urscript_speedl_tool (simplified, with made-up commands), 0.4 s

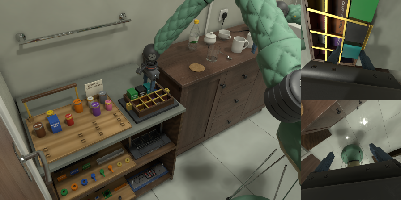R 628 591 1140, 0 100 0, 97 0 26, 110. L 13 777 1041, -5 100 4, -54 -6 84, 57. Base. Camera 1609, 2 65 76, 100 -3 0

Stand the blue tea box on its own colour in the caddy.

right: speedl(in_tool([0.000, 0.000, 0.000, 0.00, 0.00, 0.00]), a=5)
right: rq_move(0)
left: speedl(in_tool([0.004, 0.003, -0.026, -0.01, -0.01, -0.03]), a=5)
left: rq_move(123)
set_base([0.000, 0.000, 0.000])
